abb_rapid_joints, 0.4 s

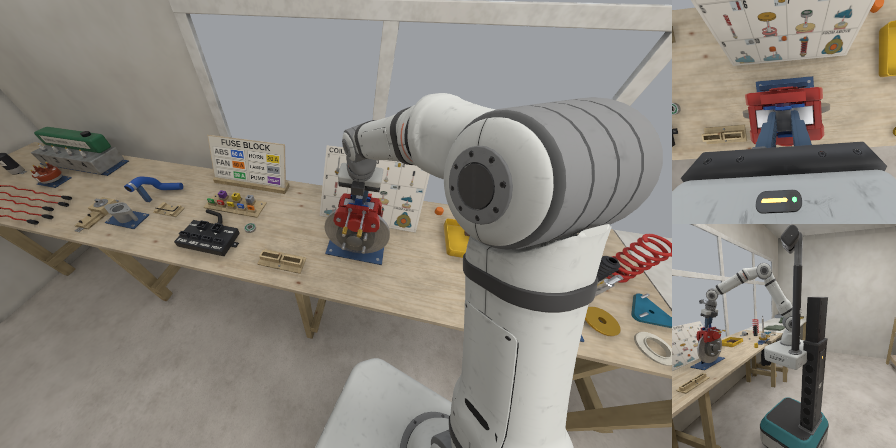R joints -46 23 96 -12 45 -144, 494 406 293, 29 9 -95, 30 -96 0, 19. Torso joints 515. Base. Head 31 48. Camera -9 190 765, 58 34 -74, 51 -86 0
MoveAbsJ [-46.2,23.5,96.4,-11.9,45.1,-143.6], vmax, fine, tool0;
g_MoveTo 19.4;
Set_torso [515.2];
Set_base [0.0,0.0,0.0];
Set_head [30.7,47.6];

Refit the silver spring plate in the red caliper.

MoveAbsJ [-46.4,23.3,96.9,-12.6,44.5,-142.9], vmax, fine, tool0;
g_MoveTo 31.4;
Set_base [0.1,0.0,0.0];
